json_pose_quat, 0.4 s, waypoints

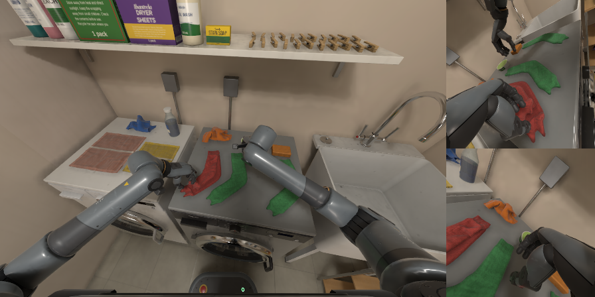R 599 -108 958, 0 1 -100, 100 2 0, 37, tips 16 20 123, 26 74 125, 6 74 125, -15 74 121. L 464 155 923, 0 0 -100, -64 77 0, 28, tips 17 -25 124, 25 -69 125, 6 -69 125, -15 -69 121. Base. Head 0 46. Camera 130 1 1477, 70 0 -72, 0 -100 0
{"right": {"position": [0.599, -0.108, 0.958], "rotation": [0.004, -0.698, -0.716, -0.004], "gripper": 0.037, "thumb": [0.016, 0.020, 0.123], "index": [0.026, 0.074, 0.125], "middle": [0.006, 0.074, 0.125], "ring": [-0.015, 0.074, 0.121]}, "left": {"position": [0.464, 0.155, 0.923], "rotation": [0.002, 0.338, -0.941, 0.000], "gripper": 0.028, "thumb": [0.017, -0.025, 0.124], "index": [0.025, -0.069, 0.125], "middle": [0.006, -0.069, 0.125], "ring": [-0.015, -0.069, 0.121]}, "base": [0.000, 0.000, 0.000], "head": [0.001, 0.799]}

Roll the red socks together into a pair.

{"right": {"thumb": [0.016, 0.020, 0.124], "index": [0.026, 0.073, 0.124], "middle": [0.006, 0.073, 0.125]}, "left": {"position": [0.461, 0.158, 0.874], "rotation": [-0.003, 0.337, -0.941, 0.023], "gripper": 0.027, "thumb": [0.017, -0.024, 0.124], "ring": [-0.014, -0.069, 0.121]}}
